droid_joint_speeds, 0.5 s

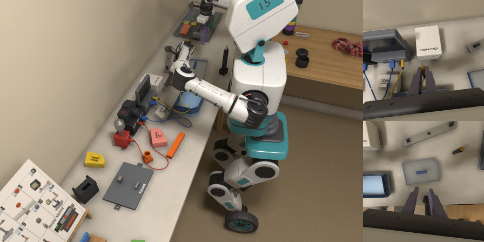R joints 139 87 -110 116 -75 114 -130, 320 -425 993, 0 0 -100, -32 -95 0, 32. L joints 102 -13 -101 76 81 -77 86, 480 -153 874, 40 -3 -91, -10 -99 -1, 10. Torso joints 278. Base. Camera 177 1103 1928, 12 -68 -72, -98 -18 0

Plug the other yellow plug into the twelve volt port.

[0.00, 0.00, 0.00, 0.00, 0.00, 0.00, 0.00, 0.75, -0.15, -0.05, -0.13, -0.14, -0.09, 0.17, -0.12, 1.00, -0.002, 0.000, 0.000, 0.000]
